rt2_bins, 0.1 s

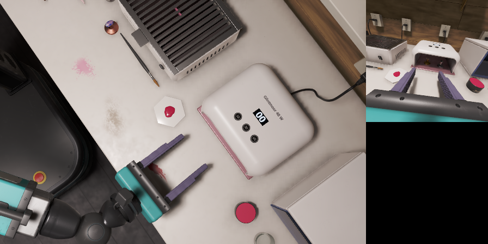R 465 528 53, -5 94 -34, 100 5 0, 75. Camera 477 496 938, -9 7 -99, 58 81 0

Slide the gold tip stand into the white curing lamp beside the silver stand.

1 128 128 128 128 128 128 105
